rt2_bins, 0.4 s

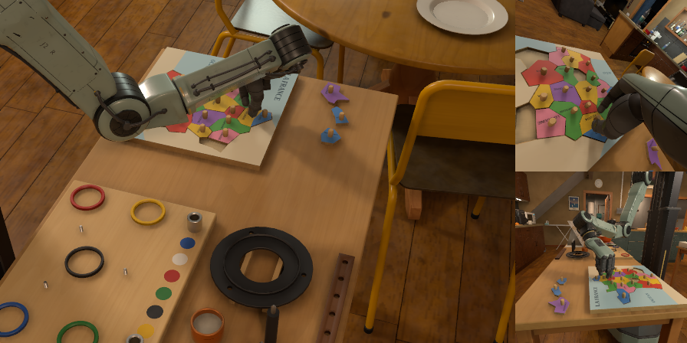R 395 435 42, -3 1 -100, -61 79 2, 8, tips 20 36 148, 21 76 150, 8 53 83, -14 50 74. Base. Camera 715 -782 1019, -17 71 -68, 96 27 4

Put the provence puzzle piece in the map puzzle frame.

0 144 144 149 127 126 67 235 128 128 128 128 128 128 128 128 130 128 127 131 128 128 128
